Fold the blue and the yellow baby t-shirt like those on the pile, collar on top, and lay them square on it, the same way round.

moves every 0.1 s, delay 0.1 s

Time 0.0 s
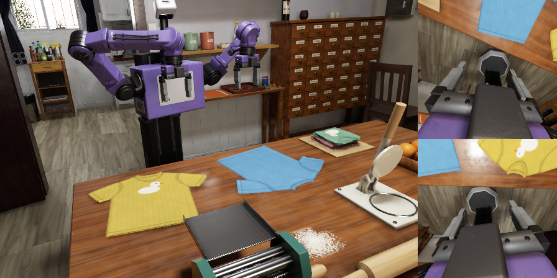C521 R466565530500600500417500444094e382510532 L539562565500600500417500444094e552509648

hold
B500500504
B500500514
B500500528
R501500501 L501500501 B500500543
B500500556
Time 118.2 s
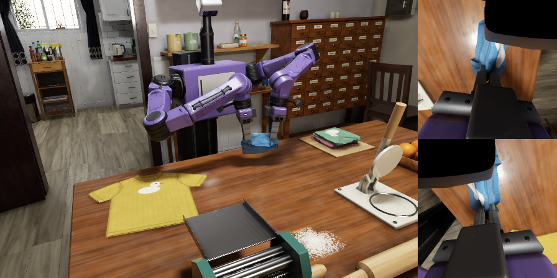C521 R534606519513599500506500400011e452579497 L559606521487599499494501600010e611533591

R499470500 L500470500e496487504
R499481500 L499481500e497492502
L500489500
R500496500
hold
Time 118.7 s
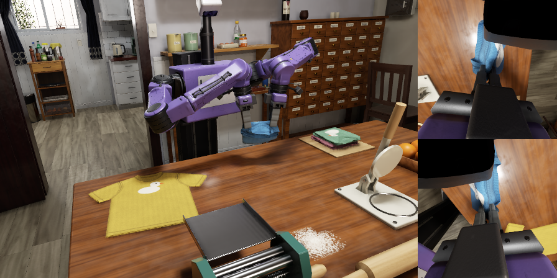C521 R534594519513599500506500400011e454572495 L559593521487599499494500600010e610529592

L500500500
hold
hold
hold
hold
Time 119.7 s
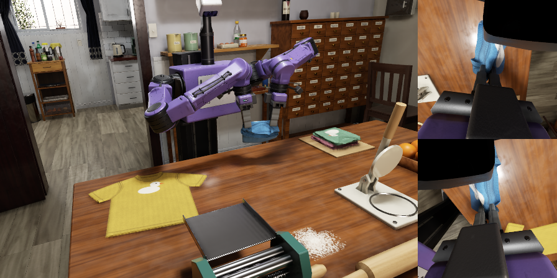C521 R534593519513599500506500400011e454572495 L559593521487599499494500600010e609529593

hold
hold
hold
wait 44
B500500504
B501500516
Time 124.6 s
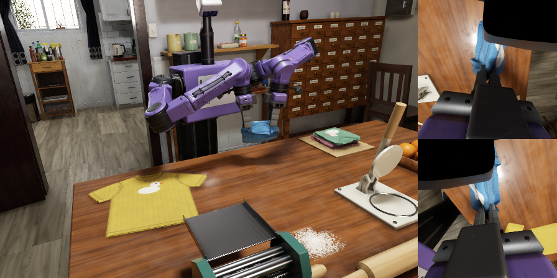C521 R534593519513599500506500400011e454572495 L559593521487599499494500600010e609529593

B503500533
L502500501500499500500 B504500549
R502500501 B505500561
R502500501 B505500570
B506500575
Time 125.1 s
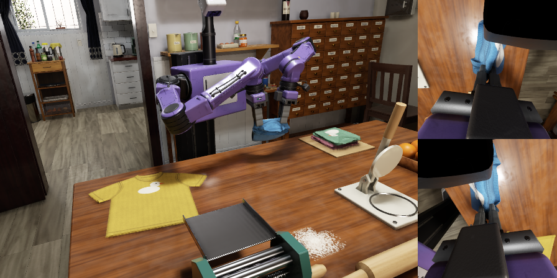C521 R548593525513599502521500402011e469572490 L572593530487599497479500598010e612529606

L500499501 B506500576
B506500572
B505500565
B504500553
B503500539
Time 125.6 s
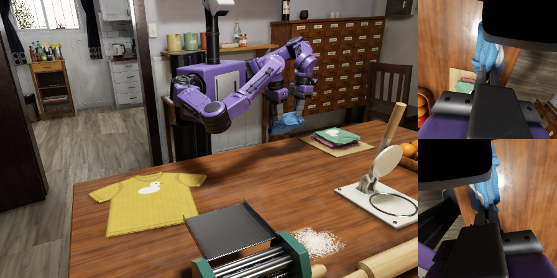C521 R570593540511599505544500410010e503572486 L592593551488599494456500590010e611529634

B502500523
L499500499 B504500510
R498500498 L499500498 B515500507
R499500498 B531500513
B543501520
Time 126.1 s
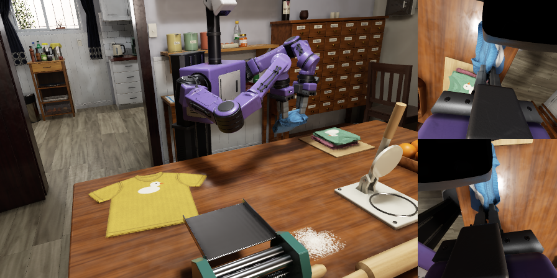C521 R576592543512599506550499413010e515572486 L597592555489599493450501586010e611529642

B543501522
B533501516
hold
hold
hold
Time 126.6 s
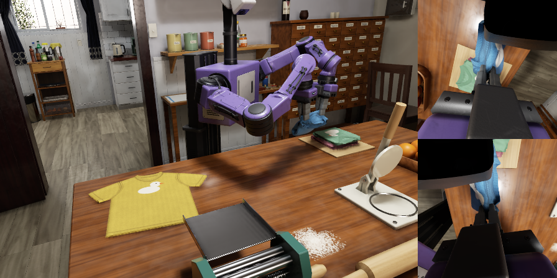C521 R595594538510599507555500416010e536572478 L616594551488599493445500584010e623529639

hold
hold
hold
hold
hold
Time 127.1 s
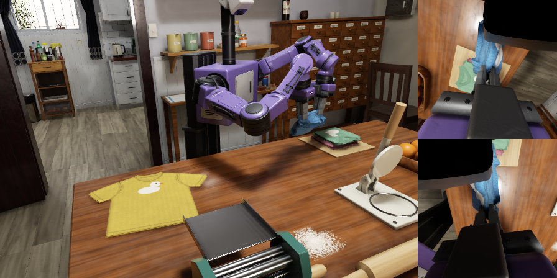C521 R593593538511599507554500416010e535572478 L614593552489599493445500584010e623529639

hold
hold
hold
hold
hold
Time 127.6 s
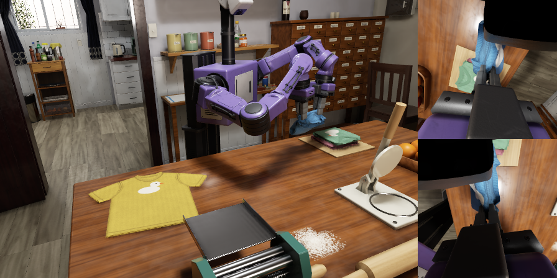C521 R593593538511599507554500416010e535572478 L614593552489599492445500584010e623529639

hold
hold
hold
hold
hold
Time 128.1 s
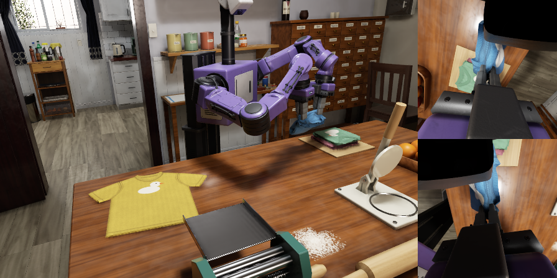C521 R593593538511599507554500416010e535572478 L614593552489599492445500584010e623529639

hold
hold
hold
hold
hold
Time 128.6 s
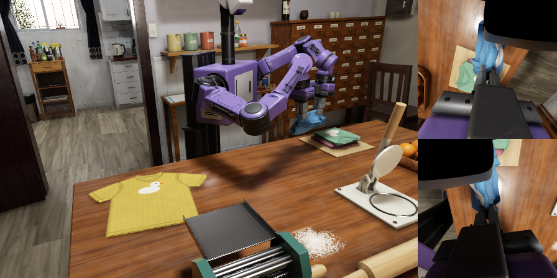C521 R593593538511599507554500416010e535572478 L614593552489599492445500584010e623529639

hold
hold
hold
hold
hold
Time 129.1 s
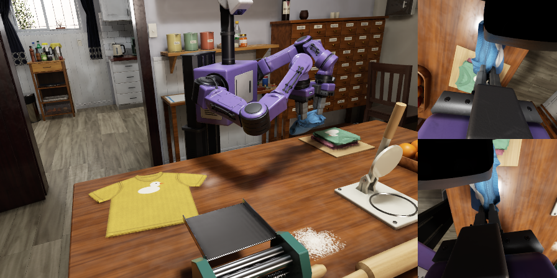C521 R593593538511599507554500416010e535572478 L614593552489599492445500584010e623529639

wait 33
R503500502 L503500502
R507500505500501500500 L507500504500501500500
R512500509 L513500508
R517500512500502500500 L518501511500502500500
R521501515500503500500 L523501514500503500500
R524501517500503500500 L526501515500503500500
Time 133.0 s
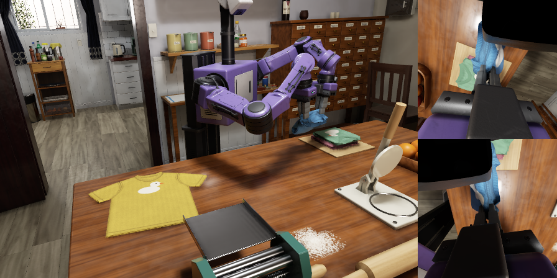C521 R597593541511599507553500415010e538572480 L617593554489599493447500585010e623529641

R525502518500503500500 L527502515500504500500
R526502519500503499500 L528502516
R526503519500504499500 L528503516501504500500
R526503519500504499500 L528503516501503499500e503510511
R526503519500504499500 L528503516501504499500
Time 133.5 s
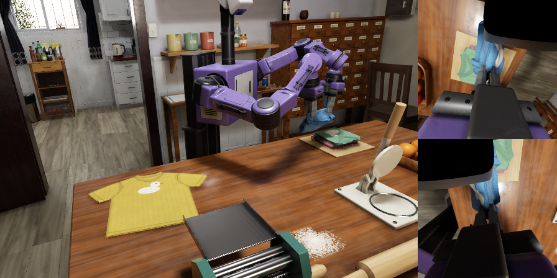C521 R606594547511599506549500413010e546571487 L628594559488599493451500587010e624532646

R527503519500504499500 L528503516500504499500
R528503520500504500500 L530503517500504500500
R529504521500504500500 L531504517500504500500
R529505521500504500500 L532505517500504500500
R528506520500504499500 L531506517500505500500
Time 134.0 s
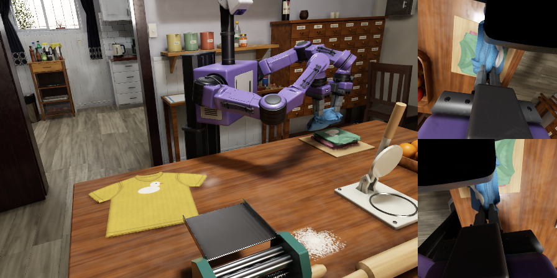C521 R617595555511599505544500410010e553570496 L639595565488599494456500590010e625535650

R526507519500504499500 L528507515500505500500
R523509517500504499500 L525510514500504499500
R519514514 L520514511500503499500
R515519510500503500500 L516520509500502499500
R511525505 L511525505e504514501
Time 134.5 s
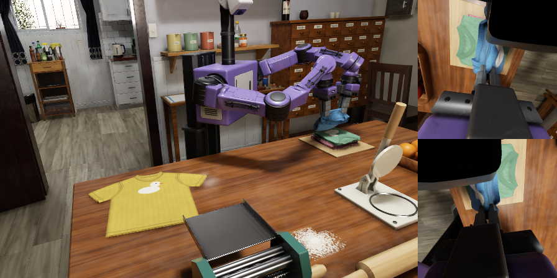C521 R626599561512599505540499408010e559570506 L649599571488599495461500592010e626538652

R507528500 L508528500e505516497
R506529494 L506529494
R505530490 L506529490
R505528488 L505528489
R504526490 L504526490
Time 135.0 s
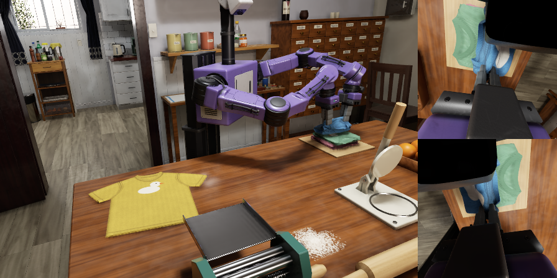C521 R629609560512599504539500408010e559576508 L652609570488599495461500592010e628543650

R503522492 L503522492
R502517495 L502518495
R501511497 L501511497
hold
hold
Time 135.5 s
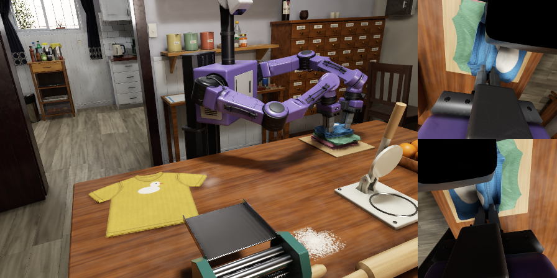C521 R630616557512599505538500408010e557580507 L653616567488599495461501592010e629547646

R500502500500500500500
R500502500
hold
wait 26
R501502498500500500540 L501502498500500501540
R502502496500500500540 L502502496500500501540
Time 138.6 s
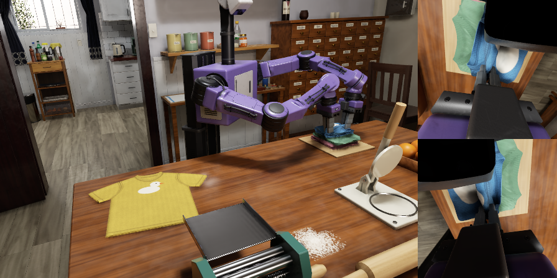C521 R630616557512599505538499408010e557581507 L653616567489599494461501592010e629547646

R503501494500500500540 L503502495500500500540
R503500494500500500514 L503500495500500500512
hold
hold
L500500499
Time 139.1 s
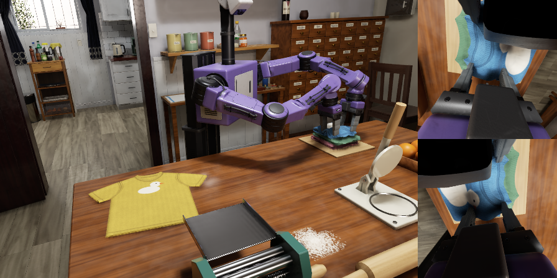C521 R631617556512599505538500408060e557581507 L654617565488599495461500592060e629547645

hold
L500500499
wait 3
R500500500500500500490 L500500500500500500490
R500500500500500500490 L500500500500500500490
R500500500500500500490 L500500500500500500490
R500500500500500500490 L500500500500500500490
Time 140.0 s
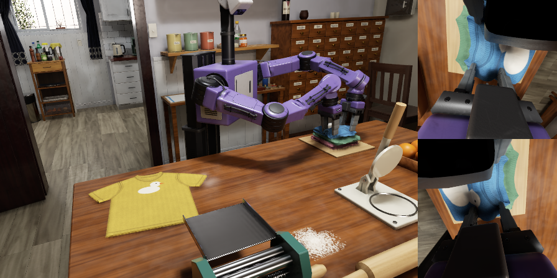C521 R631617555512599505538499408050e557580506 L654617565488599495461500592050e629547644

R500500500500500500490 L500500500500500500490
L500500500500500500491
hold
hold
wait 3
L500500500500500500503
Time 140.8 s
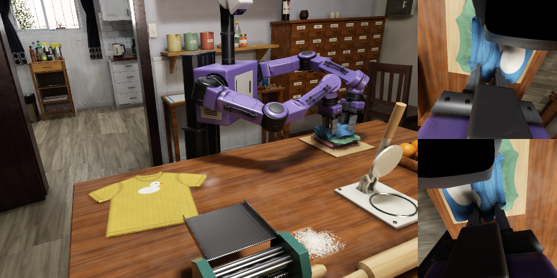C521 R631617556512599505538500408033e557580507 L654617565488599495461500592031e629547644

hold
L500500500500500500497
hold
hold
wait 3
L500500500500500500503
